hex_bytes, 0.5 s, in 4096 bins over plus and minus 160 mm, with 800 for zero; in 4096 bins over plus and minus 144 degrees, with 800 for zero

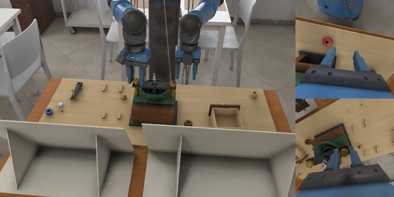R -43 619 875, 0 100 0, -95 0 30, 33. L 150 687 1003, 0 100 0, 100 0 -9, 55. Base. Camera 787, 0 63 78, 100 0 0

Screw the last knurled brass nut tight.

8067FF7FF7FF800741FF5800800800800800800691800800800
